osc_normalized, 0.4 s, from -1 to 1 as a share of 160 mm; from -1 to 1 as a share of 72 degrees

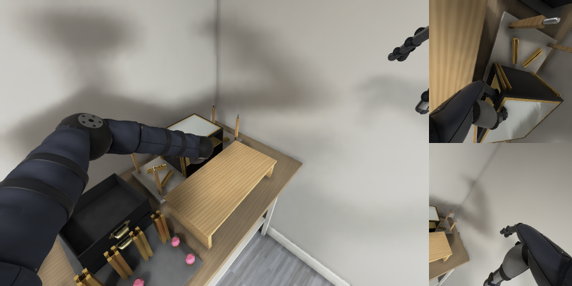R 520 -250 562, 42 4 -91, 90 8 42, 96, tips 15 -12 123, 23 106 124, 6 106 125, -10 40 66, -21 39 60. L 737 234 164, 89 44 -14, 12 6 99, 6, tips 15 -36 124, 24 -57 126, 7 -57 125, -11 -42 56, -22 -42 51. Base. Head 11 39. Camera 136 17 681, 77 15 -62, 19 -98 0

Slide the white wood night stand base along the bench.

[0.000, 0.000, 0.000, 0.000, 0.000, 0.000, -1.00, 0.000, 0.000, 0.000, 0.000, 0.000, 0.000, 0.000, 0.000, 0.000, 0.000, 0.000, 0.000, 0.000, 0.000, 0.000, -0.001, 0.000, 0.005, 0.000, 0.000, 0.000, 0.73, -0.018, 0.162, 0.059, 0.015, -0.106, 0.027, 0.016, -0.093, 0.030, 0.000, 0.000, 0.000, 0.000, 0.000, 0.000, 0.000, 0.000, 0.000, 0.000, 0.000]
